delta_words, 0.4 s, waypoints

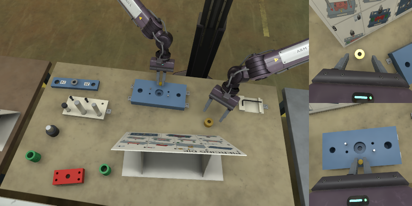R 25 852 561, -7 88 -47, -99 0 14, 14. L 255 827 380, -30 87 -39, -79 0 61, 70. Base. Camera 902, 0 89 47, 100 1 0

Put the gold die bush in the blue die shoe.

R right 1 cw 1 open 28 L away 1 cw 1
